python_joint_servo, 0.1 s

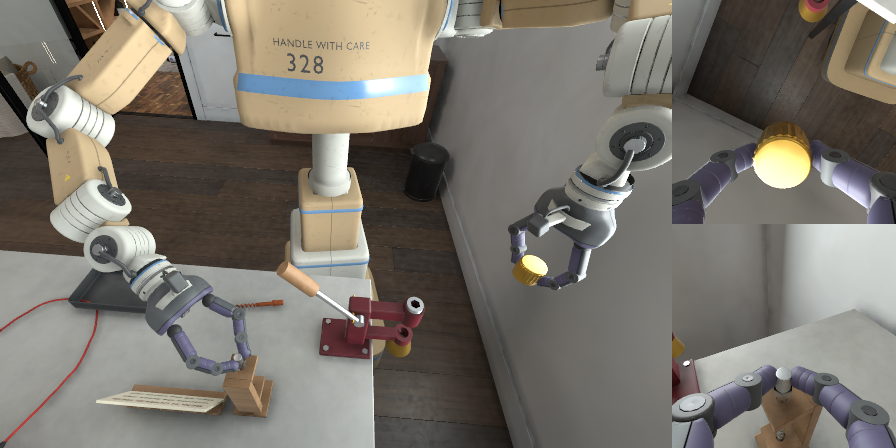R joints 41 46 -60 83 -20 8 141, 534 -188 168, 58 70 -43, 77 -64 0, 6, tips 0 -12 145, 0 11 146. L joints 107 25 -117 77 -75 19 161, 466 279 245, 0 0 -100, -94 -35 0, 31, tips 0 23 145, 0 -24 146. Torso joints 627. Base. Camera 724 -80 619, -71 11 -70, 11 99 4
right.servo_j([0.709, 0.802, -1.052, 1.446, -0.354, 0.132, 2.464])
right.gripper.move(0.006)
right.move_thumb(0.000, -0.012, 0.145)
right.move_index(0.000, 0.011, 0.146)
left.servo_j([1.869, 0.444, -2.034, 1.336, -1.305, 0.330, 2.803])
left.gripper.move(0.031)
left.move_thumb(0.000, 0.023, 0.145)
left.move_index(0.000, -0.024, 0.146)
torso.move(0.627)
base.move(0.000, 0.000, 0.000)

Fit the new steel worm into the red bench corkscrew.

right.servo_j([0.738, 0.843, -1.023, 1.532, -0.401, 0.088, 2.517])
right.gripper.move(0.000)
right.move_thumb(0.000, 0.000, 0.140)
right.move_index(0.000, -0.007, 0.138)
left.servo_j([1.869, 0.445, -2.034, 1.336, -1.306, 0.331, 2.803])
left.gripper.move(0.016)
left.move_thumb(0.000, -0.008, 0.130)
left.move_index(0.000, 0.022, 0.118)
